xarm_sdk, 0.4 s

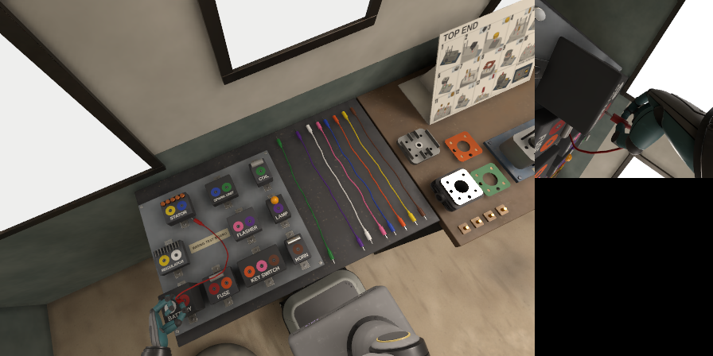R 381 382 128, 39 -86 -32, 91 42 -3, 2, tips 15 28 90, 16 48 92, 5 38 54. Base. Camera 282 130 901, 35 -11 -93, -45 -89 -6
arm.set_servo_cartesian([380.9, 381.8, 127.8, -175.5, 71.1, 119.0])
arm.set_gripper_position(20)
arm.move_thumb(14.6, 28.3, 90.4)
arm.move_index(15.6, 47.8, 91.7)
arm.move_middle(5.3, 37.7, 53.7)
base.move(0.0, 0.0, 0.0)

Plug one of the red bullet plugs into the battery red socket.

arm.set_servo_cartesian([380.8, 381.7, 126.6, -175.2, 71.1, 119.3])
arm.set_gripper_position(0)
arm.move_thumb(16.6, 36.4, 86.2)
arm.move_index(16.3, 40.7, 87.5)
arm.move_middle(5.3, 37.7, 52.7)
base.move(0.0, -0.1, 0.0)
